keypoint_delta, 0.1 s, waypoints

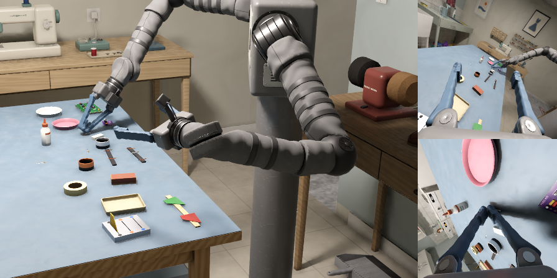R -413 742 2033, -54 72 -44, 56 70 45, 0. L -159 512 1477, -65 7 76, 71 -32 63, 124. Camera 765, 1 36 93, 100 -2 0

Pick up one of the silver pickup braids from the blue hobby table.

R499512501502500498502500499 L500500500
